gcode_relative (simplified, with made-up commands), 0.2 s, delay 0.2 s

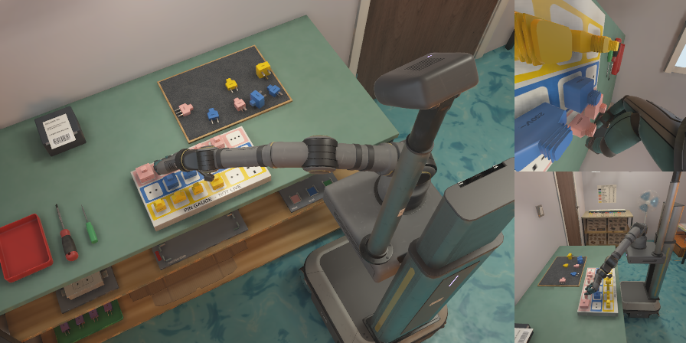R 465 579 76, 79 1 -61, -3 100 -1, 9, tips 12 23 104, 13 55 106, 4 34 53. Base. Camera -447 663 1415, 48 -21 -85, -44 -90 -3

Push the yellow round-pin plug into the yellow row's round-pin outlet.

G91 G1 X13.5 Y-54.0 Z3.4 A-0.2 B7.9 C-9.7 S15.9
M100 (index) -0.4 0.5 -1.0
M100 (middle) 0.0 0.1 2.7
